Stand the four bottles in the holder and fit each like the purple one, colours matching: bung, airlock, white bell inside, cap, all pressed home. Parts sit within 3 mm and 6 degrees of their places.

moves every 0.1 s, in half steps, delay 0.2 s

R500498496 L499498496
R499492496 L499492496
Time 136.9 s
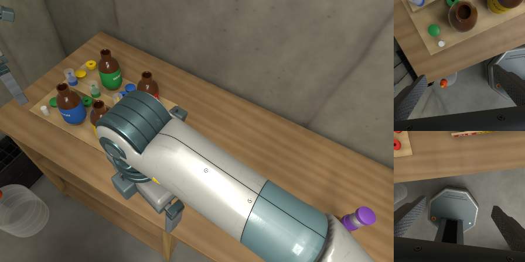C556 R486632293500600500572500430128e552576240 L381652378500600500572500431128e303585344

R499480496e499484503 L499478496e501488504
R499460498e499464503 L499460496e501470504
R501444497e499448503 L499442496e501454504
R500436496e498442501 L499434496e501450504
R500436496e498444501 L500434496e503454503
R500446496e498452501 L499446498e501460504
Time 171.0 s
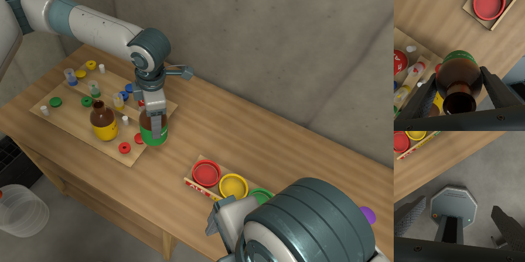C556 R522615259500600500537500407128e560559184 L485660357500600500527500404079e406595388

L610512422
L613512425e641530466
L615514431
L618514434
L620512438
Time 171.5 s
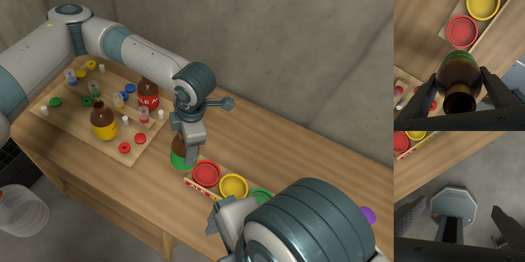C556 R522615259500600500537500407128e560559184 L509664340500600500527500404079e437605385

L622512443
L623512447
L625514453
L627514456
L626516461
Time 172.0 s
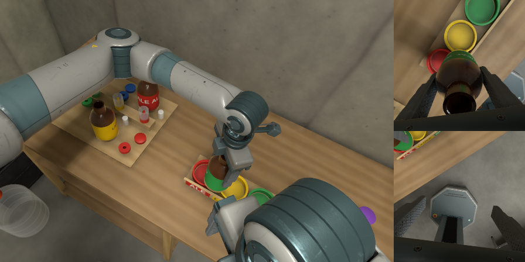C556 R522615259500600500537500407128e560558185 L535669328499600500527500404079e464610373

L625518463
L610522469e587502420
L592524478e572498430
L563526487
L536524493
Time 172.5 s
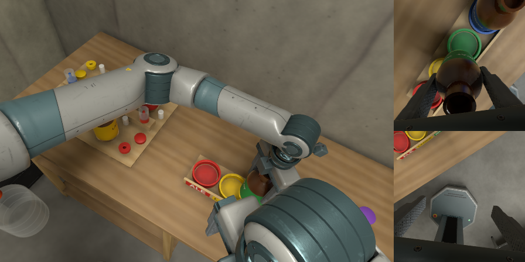C556 R523615259500600500537500407128e560558185 L562674319499600500527500404079e486612357

L515514499
L503504501
hold
hold
hold
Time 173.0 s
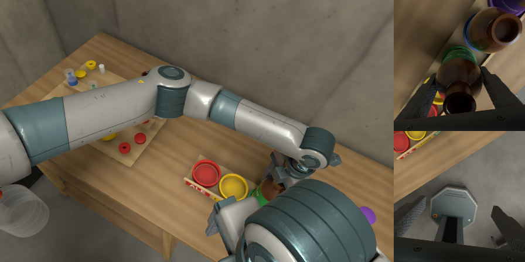C556 R522615259500600500537500407128e560558185 L571680318500600500527500404079e491613350

hold
hold
hold
L496492500
hold
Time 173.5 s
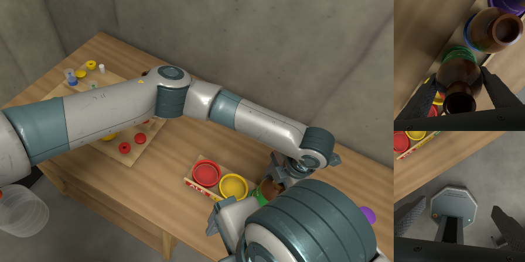C556 R523615259500600500537500407128e560558185 L571680318500600500527500404079e491613350

hold
hold
hold
L499496498
L499498498
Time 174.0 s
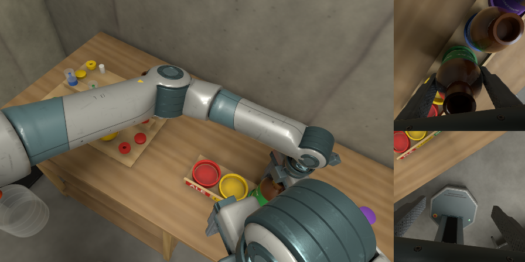C556 R522615259500600500537500407128e560558185 L571680318500600500527500404079e491613351

L499502498
L497506499
L497508499
L497508499
L497506497
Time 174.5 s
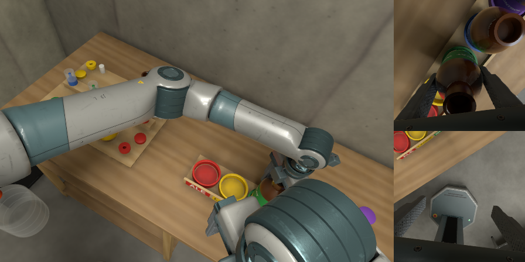C556 R522615259500600500537500407128e560558185 L571681318500600500527500404079e491614350

L497506497
L497506497
L497508499
L497508499
L497506499
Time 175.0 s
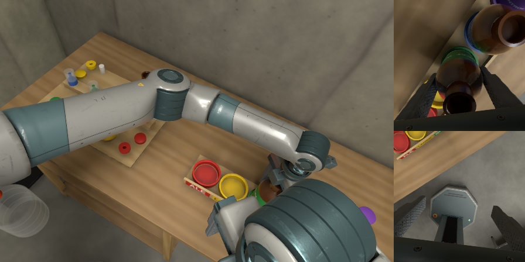C556 R522615259500600500537500407128e560558185 L571684318500600500527500404079e491615350

L499506498
L499506498
L499508498
L497508499
L497508499
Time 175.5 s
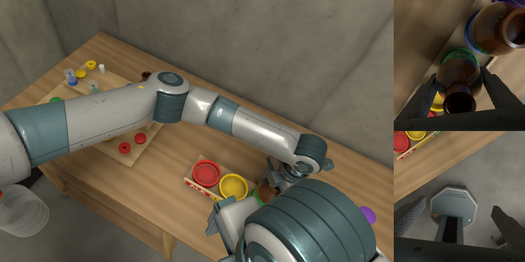C556 R522615259500600500537500407128e560558185 L571687318500600500527500404079e491617349

L497508499
L497494499
hold
hold
hold
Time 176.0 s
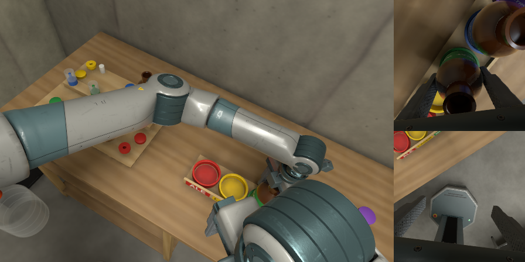C556 R522615259500600500537500407128e560558185 L571689318500600500527500404079e491618349

hold
hold
L497498499500500500521
hold
hold
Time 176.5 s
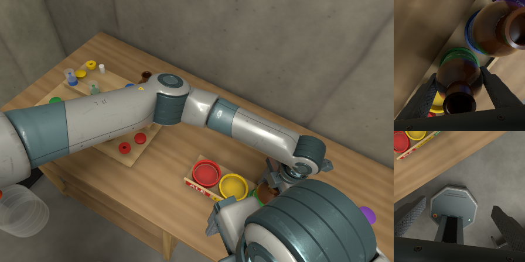C556 R522615259500600500537500407128e560558185 L571689318500600500527500404079e491618349

L497500499502500499500
hold
hold
hold
L497472499
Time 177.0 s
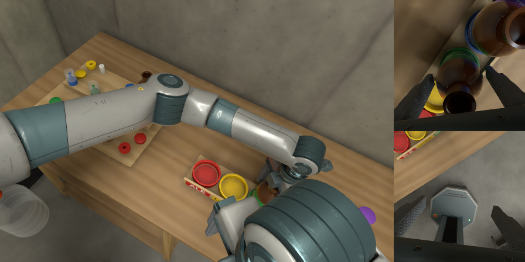C556 R522615259500600500537500407128e560559185 L571689318500600500527500404100e491618349

L497444499
L499406498
L497382497
L495366498
L489362498e511430511
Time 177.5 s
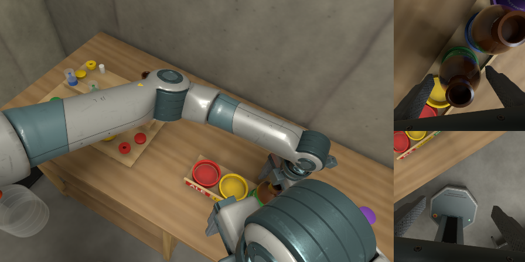C556 R522615259500600500537500407128e560559185 L571681318500600500527500404100e491614350

L475366501e499430520
L456374504e490422530
L426402509e463432550
L398434513e439450566
L376468521e421464575
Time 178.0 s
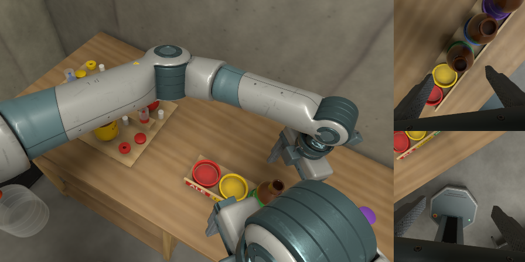C556 R523615259500600500537500407128e560558185 L567653318501600501527500404100e491600355

L366488525e408474578
L363498528
L363500528
L363500533
L364502536
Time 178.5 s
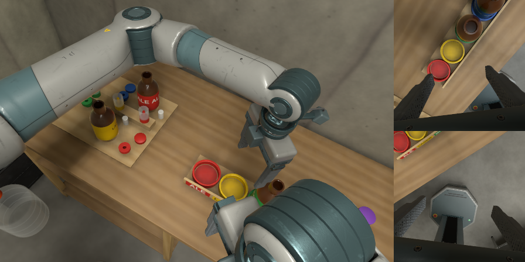C556 R522615259500600500537500407128e560559185 L543645323502600501527500404100e474591371

L366502540
L369502543
L370500547
L372502551
L373502554499500503500
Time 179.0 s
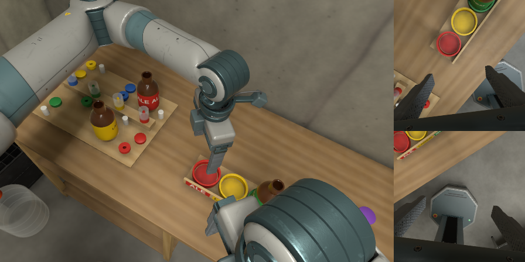C556 R522615259500600500537500407128e560559185 L515645331502600501527500404100e449592383

L374500556
L375500560e350480510
L378500563
L382500566
L383500570
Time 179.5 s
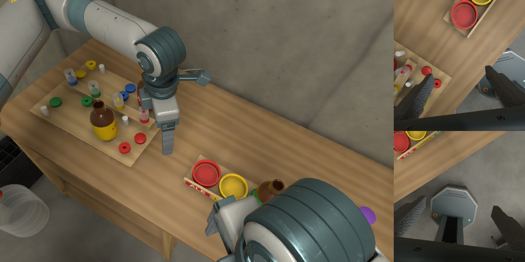C556 R522615259500600500537500407128e560559184 L488645343501600500527500404100e417590389

L385498574
L388498577
L390502578
L393506579e371478448
L396518582e383476444
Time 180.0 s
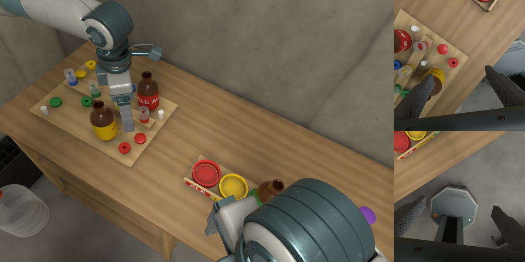C556 R522615259500600500537500407128e561559184 L463646359501600500527500404100e381584384

L404532579e403478447
L422548566e433480459
L447558546e463488476
L471556524
L488546509
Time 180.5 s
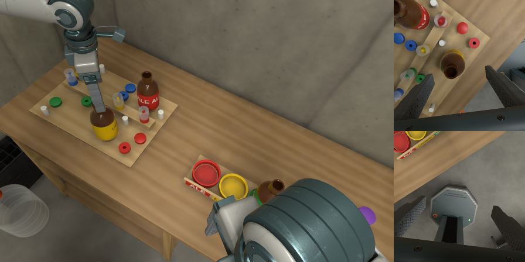C556 R522615259500600500537500407128e561559184 L442651376500600499527499404100e357578373

L496528500
hold
hold
hold
hold
